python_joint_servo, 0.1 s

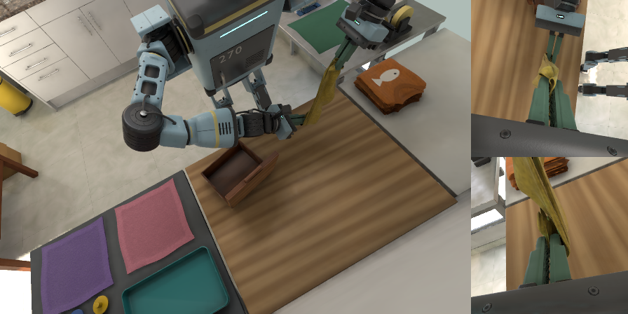R joints 119 32 -123 116 -55 1 143, 417 38 108, 7 86 -50, 99 -14 -10, 4. L joints 133 47 -91 107 -55 75 -35, 439 122 311, -6 -50 -87, -99 11 0, 4. Torso joints 446. Base. Camera 816 -292 817, -49 8 -87, 48 86 -19
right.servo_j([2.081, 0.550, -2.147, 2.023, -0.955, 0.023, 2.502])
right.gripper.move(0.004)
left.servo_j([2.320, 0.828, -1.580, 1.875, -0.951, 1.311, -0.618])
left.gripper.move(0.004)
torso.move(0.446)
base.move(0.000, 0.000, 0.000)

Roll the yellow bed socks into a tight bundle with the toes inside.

right.servo_j([2.070, 0.543, -2.160, 2.014, -0.720, 0.016, 2.730])
right.gripper.move(0.000)
left.servo_j([2.294, 0.834, -1.595, 1.887, -0.966, 1.288, -0.629])
left.gripper.move(0.002)
torso.move(0.450)
